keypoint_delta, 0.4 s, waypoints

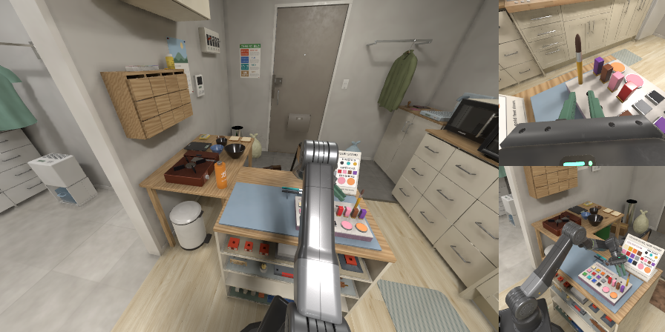R 455 558 615, 64 54 -55, -63 -5 -78, 23. Base. Camera 639, 0 53 85, 100 0 0

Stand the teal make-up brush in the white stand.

R477467513431580552441574545 B500500500
